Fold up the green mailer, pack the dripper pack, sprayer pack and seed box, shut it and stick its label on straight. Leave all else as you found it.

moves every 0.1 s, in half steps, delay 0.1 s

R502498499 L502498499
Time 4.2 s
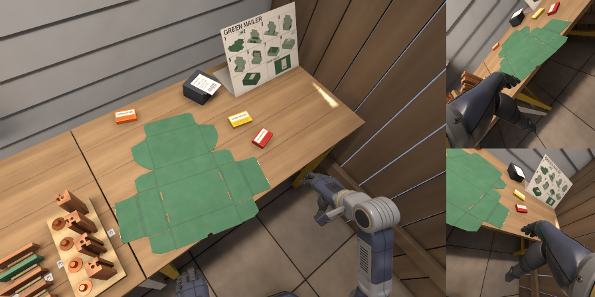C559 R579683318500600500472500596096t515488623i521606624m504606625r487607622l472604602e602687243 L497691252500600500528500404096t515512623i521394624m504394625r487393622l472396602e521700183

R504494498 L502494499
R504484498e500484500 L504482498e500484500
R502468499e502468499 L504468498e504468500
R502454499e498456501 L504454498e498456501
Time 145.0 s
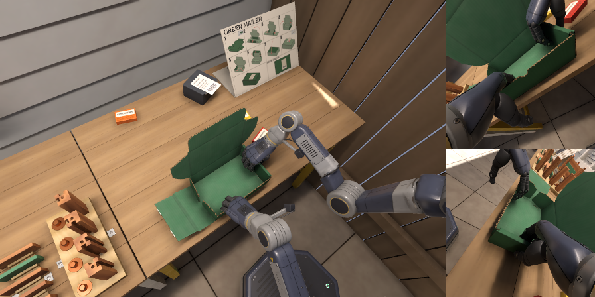C559 R544717361503600502415504448007t514535625i521559624m504557626r487560621l473560609e608685319 L528716315496600504560505420073t515497625i521410625m504409625r488408622l473408608e568695222

R502498499500500500500 L492464511
L495476507l500499500
L499492503
L502498499l500498499
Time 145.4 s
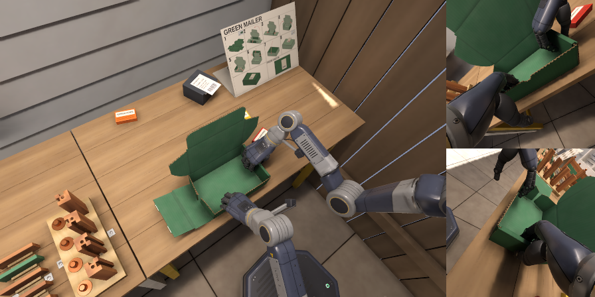C559 R544717361503600502415504448007t514536625i521559624m504558626r487560621l473559609e608685320 L526712316497600504561506421073t515497625i521410625m504409625r488408622l472409609e562695225

hold
hold
R499500498t500506498 L492452502500504500500l500498499
R499500498500502500500t500502499m500498499 L481408503500508500500t500497500i500505500m500504500r500504500l500499500
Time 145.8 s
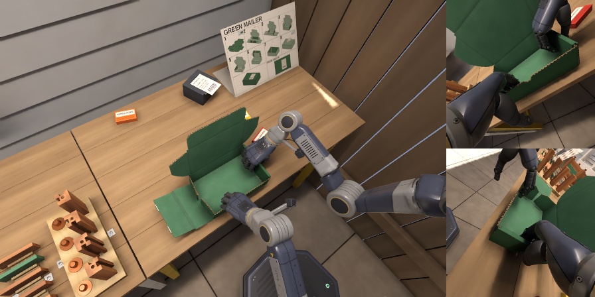C559 R544717361503600502415504448007t514536625i521559624m504558626r487559621l473559609e608685319 L526708317497600504560505420073t515497625i521410625m504409625r488408622l473411609e559695226

R497500499500504500500t500499500m500501500r500501500l500501500 L463408495505510502500t500490500i500512500m500512500r500512500
Rt500498500i500502500m500502500r500502500l500502500 L446432484509514504500t500490500i500512500m500512500r500512500
R501498497500502500500t500497500i500504500m500503500r500504500l500504500 L425460471515516507500t500490500i500512500m500512500r500512500
R501500497500504500500t500496500i500505500m500504500r500505500l500505500 L405482460519518510500t500490500i500512500m500512500r500512500
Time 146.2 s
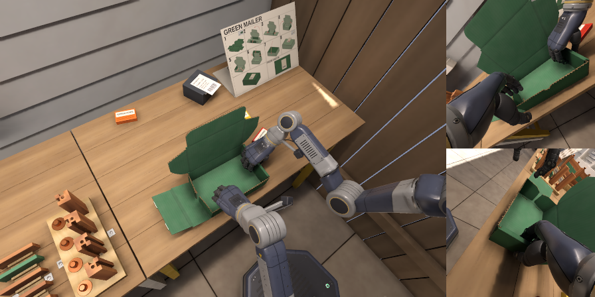C559 R543717361503600502414504450011t514534625i521561624m504560626r487561621l473561609e608685319 L514692314494599512551513415050t515487625i521423625m504422625r488421622l473409609e551694229

R500500500t500489500i500512501m500511500r500510500l500511500 L396492456523520513500t500491500i500507500m500511500r500511500
R500498500501502502500t501496500i500505501m500505499r500503500l500505500 L395494457523520513500t500490500i500505500m500505500r500505500
R500490500501502502500t501490500i500511501m500510499r500508500l500510500 L397496458523518513500t500497499i500503499r500503500e483496486
R500476500499502503500t501497500i500503501m500503500r500502500l500503500 L408496461520516512500t501485496i500511498m500505498l500501500
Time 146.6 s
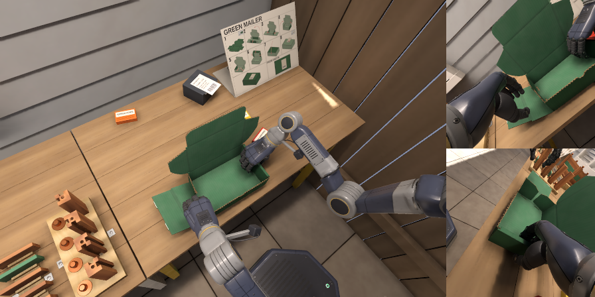C559 R543716361503600502413503451028t515526625i521570625m504568625r487569621l473570609e608685319 L490691306489595529536531412030t515476625i521432625m504431626r488431622l473409609e551694226

R500454500497502504500t500490500i500510500m500509500r500509500l500510500 L445496475513510507500t500498499i500501500m500501499l500508500
R502436499497500506500i500505500 L485496493t501486497i500505499m500504499l500515500
R504426500495500507500i500503500 L502498499t500504502i500495501m500499501l500503500
R505430502497500506500 Lt500496499i500502499m500501500l500505500
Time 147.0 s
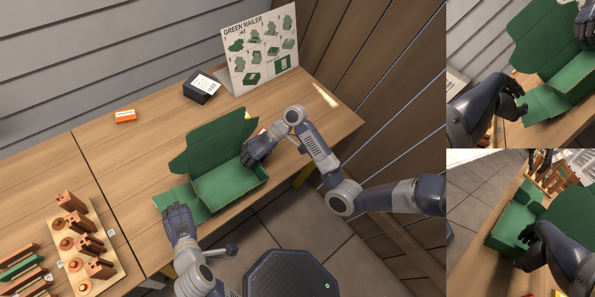C559 R543704361498600499412498452046t515517625i521578626m504577625r487577621l473580609e606683321 L483691303488593535531537413016t516466622i521437624m504434624r488432622l473421609e548694225

R504456500 Lt499507502i500496501m500498501l500509500
hold
hold
hold
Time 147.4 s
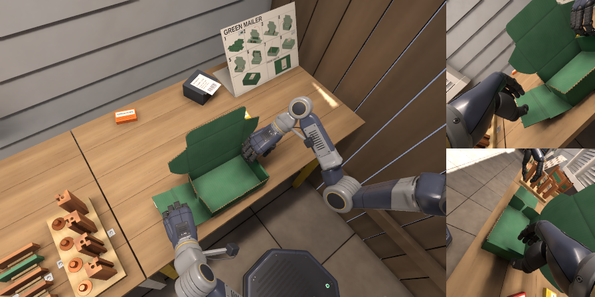C559 R543698361497600499412497452046t515516625i521578626m504577625r487578621l473580609e605682322 L483691303488593535531537413025t515473624i521433625m504433625r488432622l473430609e549694225

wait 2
R502498499 L504498500
hold
R503498501
hold
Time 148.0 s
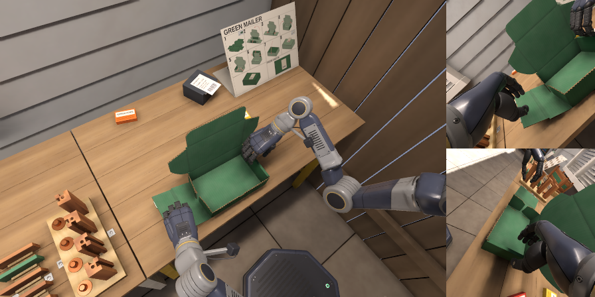C559 R543698361497600499412497452046t515516625i521578626m504577625r487578621l473580609e605682322 L483691303488593535531537413025t515473624i521433625m504433625r488432622l473430609e549694225

hold
hold
R488496491500534500500 L456510494512504505500t501497500i500501500m500501500r500502500l500503500
R473492483499570498500e508522448 L410522490523510508500t501488497i500506499m500503499
R466490480499582498500 L400534484527514508500t501496499i500502500m500501500r500502500
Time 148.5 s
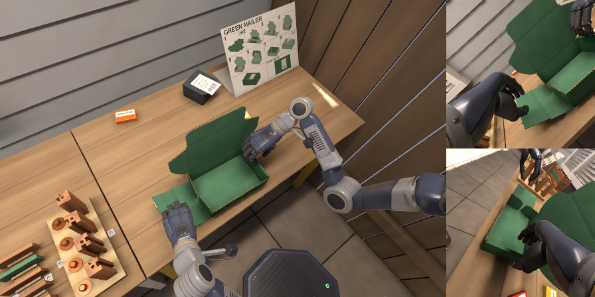C559 R541698360497600499405497468046t515516625i521578626m504577625r487578621l473580609e606684317 L477692303487590541528543414023t515471624i521434625m504433625r488433622l473431609e545693225

R465488478499582498500 L413544482529516507500t501488497i500506499m500504499
R469490481499580498500 L440560482529522507500t499506502i500499501m500501501
R473490483499576498500 L464572483529528507500
R473490483502576499500 L483572489524524507500t499508502
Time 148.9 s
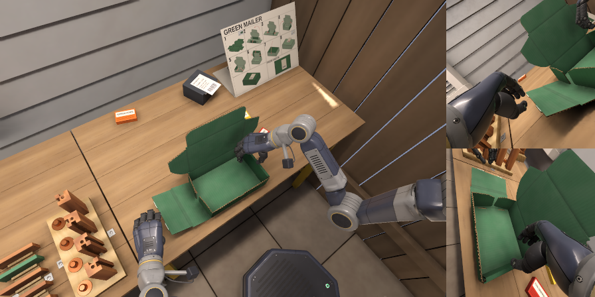C559 R533696356499600499404499529046t515516625i521578626m504577625r487578621l473580609e607687307 L460703301491579561513561422014t515466623i521437625m504436625r488435622l473433609e535690224

R469492481502580499500 L494564497518518504500
R473506483500568500500 L501550502510512501500
R482526487499550498500 L503530501505506502500
R493556495499530498500 L505514502
